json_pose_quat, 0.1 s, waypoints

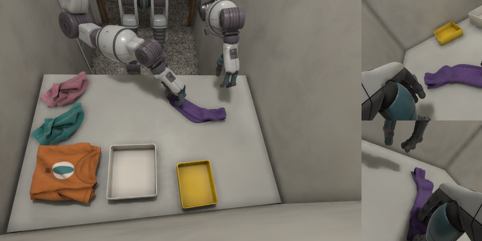R 539 100 23, 7 6 -100, 70 70 9, 33, tips 21 32 153, 30 85 155, 6 85 155. L 509 320 113, 0 0 -100, -98 -21 0, 42, tips 21 -27 153, 30 -89 155, 6 -89 155. Base. Camera 1018 -44 822, -40 18 -90, 15 98 13
{"right": {"position": [0.539, 0.100, 0.023], "rotation": [0.022, 0.382, 0.923, 0.041], "gripper": 0.033, "thumb": [0.021, 0.032, 0.153], "index": [0.030, 0.085, 0.155], "middle": [0.006, 0.085, 0.155]}, "left": {"position": [0.509, 0.320, 0.113], "rotation": [0.000, 0.777, -0.630, -0.001], "gripper": 0.042, "thumb": [0.021, -0.027, 0.153], "index": [0.030, -0.089, 0.155], "middle": [0.006, -0.089, 0.155]}, "base": [0.000, 0.000, 0.000]}

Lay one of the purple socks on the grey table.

{"right": {"position": [0.540, 0.100, 0.020], "rotation": [0.023, 0.378, 0.924, 0.043], "gripper": 0.025, "thumb": [0.021, 0.035, 0.153], "index": [0.030, 0.080, 0.154], "middle": [0.006, 0.080, 0.154]}, "left": {"position": [0.511, 0.319, 0.114], "rotation": [0.000, 0.773, -0.635, -0.001], "middle": [0.006, -0.089, 0.154]}, "base": [0.001, 0.000, 0.000]}
